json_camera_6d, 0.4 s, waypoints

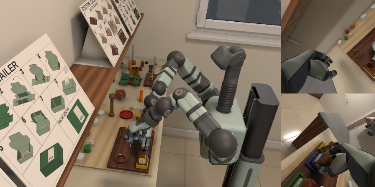R 21 239 1363, -15 85 51, -15 49 -86, 35, tips 12 14 104, 20 61 105, 5 61 105, -9 36 46. L -18 186 1159, -5 86 50, 100 7 -2, 22, tips 13 -22 104, 20 -57 105, 5 -56 106, -9 -34 55. Base. Camera 977, 6 -86 -51
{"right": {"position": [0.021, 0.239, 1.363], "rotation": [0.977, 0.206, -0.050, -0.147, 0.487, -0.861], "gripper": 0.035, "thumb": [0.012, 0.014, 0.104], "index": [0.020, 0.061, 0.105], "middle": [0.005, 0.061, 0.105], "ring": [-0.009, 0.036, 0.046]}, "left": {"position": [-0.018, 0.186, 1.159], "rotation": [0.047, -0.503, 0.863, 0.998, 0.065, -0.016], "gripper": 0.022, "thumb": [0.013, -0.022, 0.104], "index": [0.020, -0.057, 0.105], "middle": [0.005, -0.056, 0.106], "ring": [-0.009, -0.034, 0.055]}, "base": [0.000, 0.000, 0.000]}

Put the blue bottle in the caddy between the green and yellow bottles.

{"right": {"position": [0.020, 0.246, 1.367], "rotation": [0.977, 0.206, -0.051, -0.147, 0.488, -0.860], "gripper": 0.020, "thumb": [0.014, 0.036, 0.099], "index": [0.019, 0.050, 0.103], "middle": [0.004, 0.050, 0.102], "ring": [-0.009, 0.036, 0.047]}, "left": {"position": [-0.018, 0.186, 1.159], "rotation": [0.046, -0.502, 0.864, 0.998, 0.065, -0.016], "gripper": 0.022, "thumb": [0.013, -0.022, 0.104], "index": [0.020, -0.057, 0.105], "middle": [0.005, -0.056, 0.106], "ring": [-0.009, -0.034, 0.055]}, "base": [0.000, 0.000, 0.000]}
